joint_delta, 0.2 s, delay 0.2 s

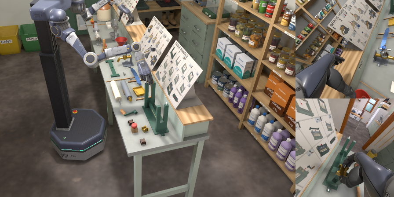R joints 29 61 -50 55 8 -83 87, 682 -364 232, 23 7 -97, 31 -95 1, 24, tips 15 27 125, 24 66 125, 7 67 125, -10 43 56, -22 42 51. L joints 87 59 -56 98 72 -89 -19, 431 438 319, 0 0 -100, -97 26 0, 96, tips 15 12 123, 21 -106 124, 4 -106 125, -13 -107 122, -28 -104 102. Torso joints 695. Base. Camera 721 -1876 1243, -3 79 -61, 100 5 2

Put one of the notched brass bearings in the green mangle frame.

R500491499496495509504486t501514497i499493498m500494498r500500500l500500500 B500500500
